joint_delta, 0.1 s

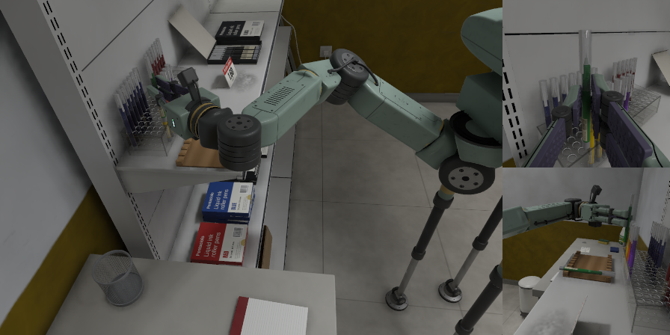R joints 36 121 -87 82 -151 106 84, 886 -111 380, 53 -85 -1, -85 -53 -1, 10. Torso joints 590. Base. Camera 786 532 728, -8 -73 -68, -98 17 -7

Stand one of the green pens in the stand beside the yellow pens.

R490493488485491492501497 B500500500
